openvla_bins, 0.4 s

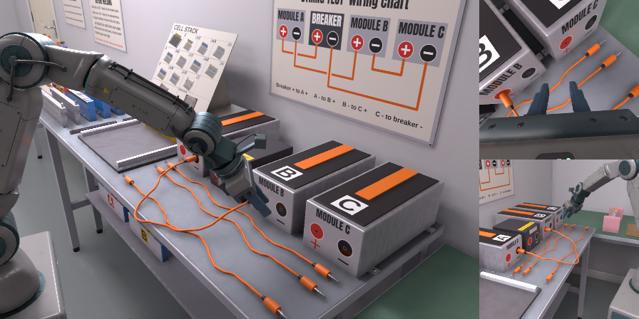R 54 103 889, 57 69 44, 7 50 -86, 34. Camera 1451, 0 -90 -43

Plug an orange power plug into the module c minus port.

164 150 101 136 178 151 78
